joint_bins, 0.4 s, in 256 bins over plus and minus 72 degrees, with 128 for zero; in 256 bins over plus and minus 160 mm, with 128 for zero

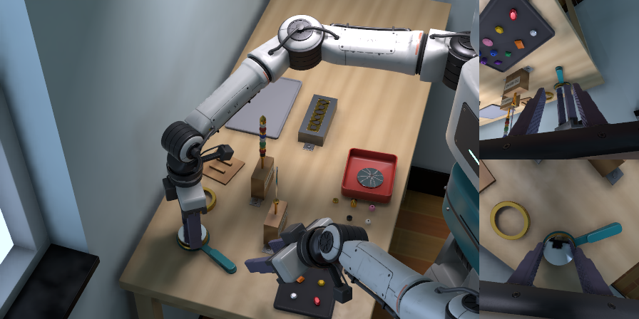R joints 89 35 -109 62 -81 73 -154, 582 -295 29, -1 0 -100, 1 100 0, 58. L joints 104 15 -117 103 -109 27 -140, 484 -114 130, 31 -60 -74, 89 46 0, 52. Torso joints 377. Base. Camera 763 709 1279, -19 -67 -72, -96 29 -2

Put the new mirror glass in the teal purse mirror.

128 128 128 128 128 128 128 95 128 128 128 128 128 128 128 103 128 128 128 128
